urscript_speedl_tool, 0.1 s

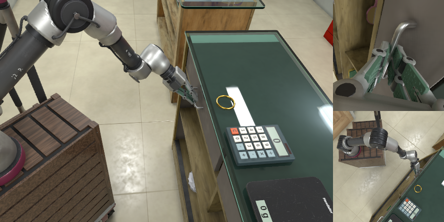R 156 767 793, 71 69 -15, 70 -71 9, 10. Camera 839, 4 73 68, 100 -6 0

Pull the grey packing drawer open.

speedl(in_tool([-0.018, -0.094, -0.095, 0.00, 0.00, 0.00]), a=5)
rq_move(255)
